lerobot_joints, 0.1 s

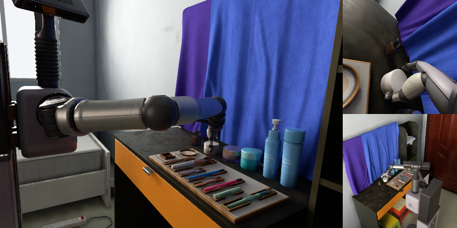R joints 102 50 76 76 -67 -53 -25, 606 -178 777, 0 0 -100, 71 71 0, 53, tips 13 5 105, 20 71 105, 6 71 105, -8 34 53. Torso joints 557. Base. Camera 6 -849 1061, 51 84 -18, 86 -51 3
{"j1.pos": 101.7, "j2.pos": 49.7, "j3.pos": 76.4, "j4.pos": 76.4, "j5.pos": -67.1, "j6.pos": -52.8, "j7.pos": -24.8, "grip.pos": 65, "thumb_x.pos": 12.7, "thumb_y.pos": 5.2, "thumb_z.pos": 104.7, "index_x.pos": 20.1, "index_y.pos": 70.6, "index_z.pos": 105.4, "middle_x.pos": 5.5, "middle_y.pos": 70.6, "middle_z.pos": 105.1, "ring_x.pos": -8.2, "ring_y.pos": 34.2, "ring_z.pos": 53.4, "t1.pos": 556.9, "forward.pos": 0.0, "left.pos": 0.0, "turn_left.pos": 0.0}

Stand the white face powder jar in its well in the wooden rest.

{"j1.pos": 102.3, "j2.pos": 49.7, "j3.pos": 76.4, "j4.pos": 76.2, "j5.pos": -66.9, "j6.pos": -53.4, "j7.pos": -24.7, "grip.pos": 47, "thumb_x.pos": 12.8, "thumb_y.pos": 15.2, "thumb_z.pos": 104.7, "index_x.pos": 19.2, "index_y.pos": 65.6, "index_z.pos": 105.4, "middle_x.pos": 5.4, "middle_y.pos": 64.7, "middle_z.pos": 104.3, "ring_x.pos": -8.2, "ring_y.pos": 34.2, "ring_z.pos": 51.4, "t1.pos": 556.9, "forward.pos": 0.0, "left.pos": 0.0, "turn_left.pos": 0.0}
